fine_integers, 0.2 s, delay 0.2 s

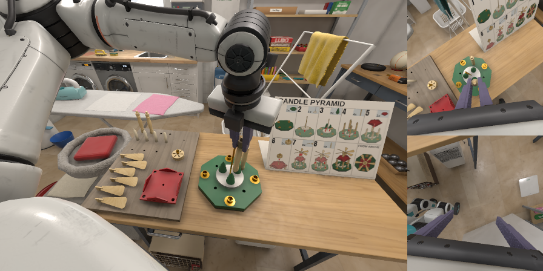R 222 -459 133, 0 0 -100, 1 -100 0, 128. L 451 114 238, 34 -1 -94, -5 -100 0, 17. Base. Head 31 39. Camera 143 44 512, 66 40 -63, 52 -85 0
22191,-45851,13272,-31398,-146,-16,12800,45104,11372,23800,30894,-795,5355,1665,0,0,0,5472,6801

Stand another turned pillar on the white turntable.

22196,-45828,13259,-31383,-146,-16,12800,46150,7179,16135,30777,-1170,5427,0,-4,0,-2,5446,6797
